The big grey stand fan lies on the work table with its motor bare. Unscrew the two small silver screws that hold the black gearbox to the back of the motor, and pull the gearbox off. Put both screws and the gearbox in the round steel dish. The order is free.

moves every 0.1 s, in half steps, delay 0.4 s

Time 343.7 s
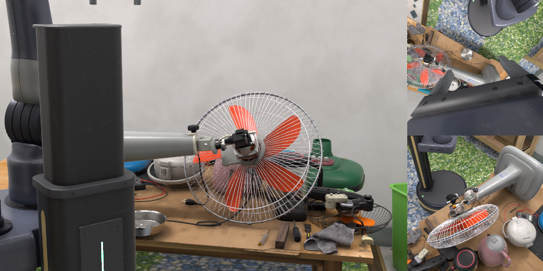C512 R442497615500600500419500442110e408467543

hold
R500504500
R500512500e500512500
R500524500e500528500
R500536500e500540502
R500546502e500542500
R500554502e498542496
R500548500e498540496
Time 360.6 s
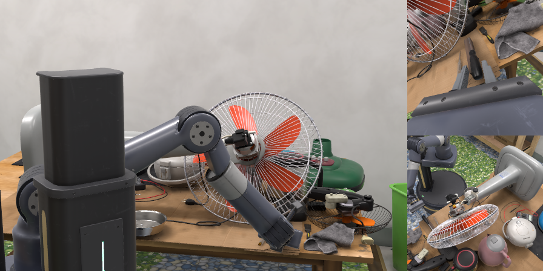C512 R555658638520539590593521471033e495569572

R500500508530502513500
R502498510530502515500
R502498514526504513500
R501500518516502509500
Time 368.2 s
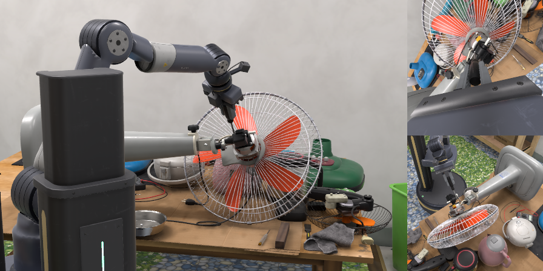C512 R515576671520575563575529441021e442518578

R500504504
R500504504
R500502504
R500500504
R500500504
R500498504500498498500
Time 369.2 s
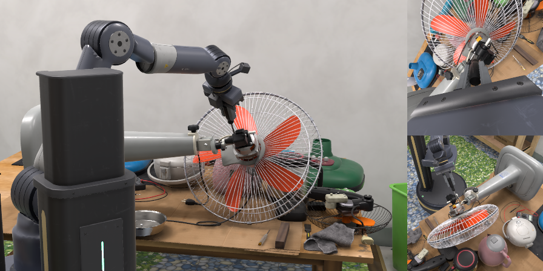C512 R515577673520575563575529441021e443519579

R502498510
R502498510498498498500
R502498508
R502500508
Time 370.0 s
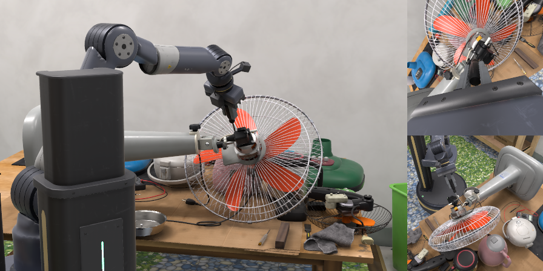C512 R517577676520575563577527442021e445521582

R502502506496498498500
R502502506
R502502506
R502502506498498498500
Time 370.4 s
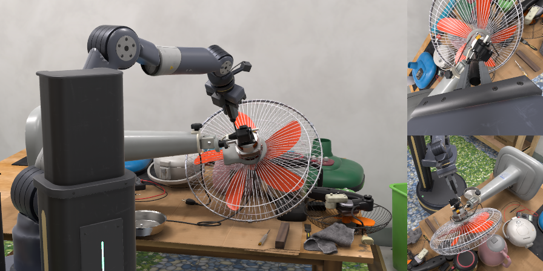C512 R517577679521574564578527444021e446522583

R502500508
R502498510
R502500510
R500500508500498498500
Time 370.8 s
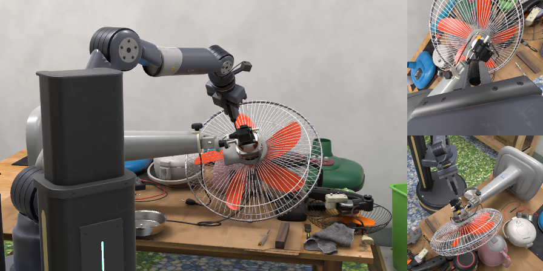C512 R518578681520575563579526444021e447523585

R498498498500500500500
hold
R500498498502500500500
hold
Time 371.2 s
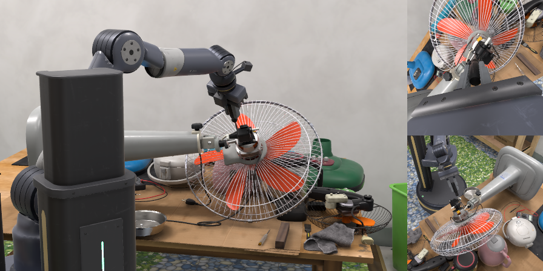C512 R519578683520575563580525445021e448524587

hold
hold
R496496496
R494492492
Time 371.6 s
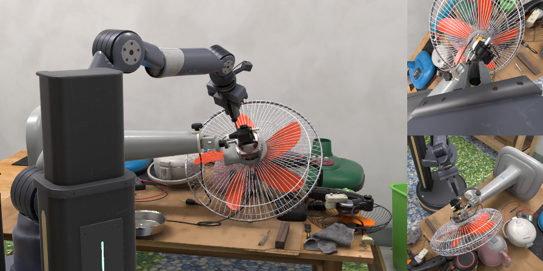C512 R519578683520575563580525445021e448524586

R496490490
R498492492
R498494496
hold
R498498500
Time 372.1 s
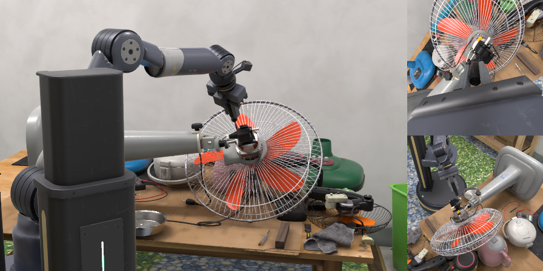C512 R518577682520575563580525445021e447523585

hold
hold
hold
hold
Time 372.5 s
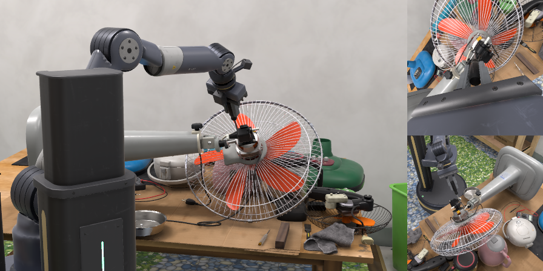C512 R518576681520575563580525445021e447523585

R500500500500502500500
R500502504502504502500
R500502506
R502502504
R500502502
R500502502
R500502504
hold
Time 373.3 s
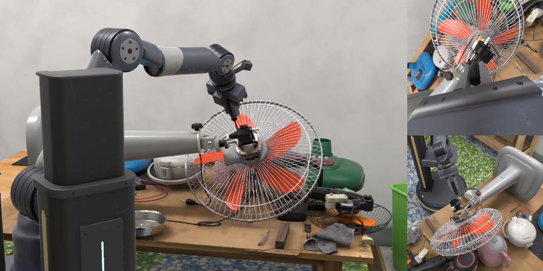C512 R518577682521574563578526444021e447523586

R498500504
R500500506500498500500
R500500508
R500502510
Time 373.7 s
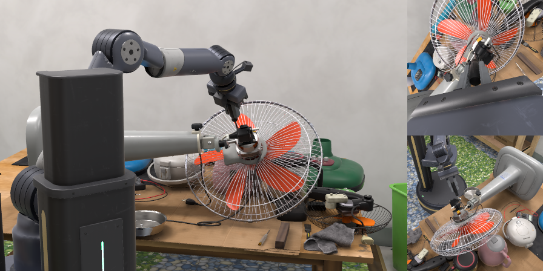C512 R519578683521575563579526444021e448524586

R500502512502498498500
R500500500500500500500
R498504498502500500500
hold
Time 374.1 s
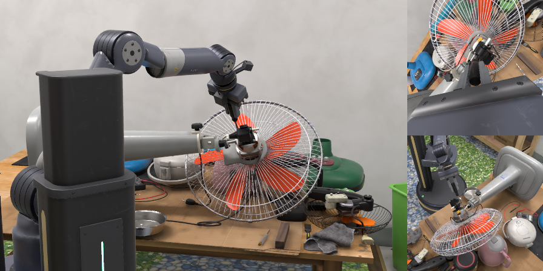C512 R519577683520575563579526444021e448524587

hold
hold
hold
R498504496506504502500
